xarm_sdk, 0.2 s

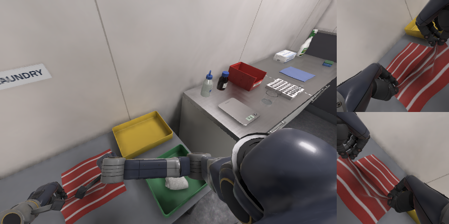R 444 46 93, 2 0 -100, 97 23 2, 0, tips 14 36 125, 22 51 126, 4 52 127, -12 47 122, -28 49 110. L 441 233 91, 0 -1 -100, -98 20 -1, 0, tips 15 -36 125, 22 -51 126, 4 -50 126, -13 -47 122, -28 -49 109. Base. Head -32 44. Camera 102 -43 706, 60 -38 -70, -53 -85 0
right.set_servo_cartesian([444.3, 46.4, 92.8, 178.7, 0.1, 103.3])
right.set_gripper_position(4)
right.move_thumb(14.0, 35.9, 125.1)
right.move_index(21.9, 50.8, 125.8)
right.move_middle(3.7, 51.9, 126.6)
right.move_ring(-12.2, 47.3, 122.1)
right.move_little(-27.8, 49.3, 109.7)
left.set_servo_cartesian([440.6, 233.3, 90.8, -179.7, -0.3, -101.6])
left.set_gripper_position(0)
left.move_thumb(15.2, -36.2, 124.9)
left.move_index(22.5, -51.3, 126.0)
left.move_middle(4.1, -50.1, 126.3)
left.move_ring(-12.7, -46.6, 122.0)
left.move_little(-27.6, -48.6, 108.7)
base.move(0.0, 0.0, 0.0)
head.move(-32.2, 44.4)

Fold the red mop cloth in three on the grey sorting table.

right.set_servo_cartesian([483.3, 46.4, 95.2, 180.2, 0.1, 102.8])
right.set_gripper_position(0)
right.move_thumb(16.4, 55.9, 118.1)
right.move_index(19.7, 40.2, 121.7)
right.move_middle(4.7, 45.2, 123.2)
right.move_ring(-12.2, 47.4, 122.0)
right.move_little(-27.7, 49.7, 109.7)
left.set_servo_cartesian([480.2, 235.6, 94.1, -180.2, -0.1, -101.1])
left.move_thumb(16.8, -55.4, 118.2)
left.move_index(20.3, -40.0, 121.5)
left.move_middle(4.3, -44.4, 123.3)
left.move_little(-27.5, -48.6, 108.7)
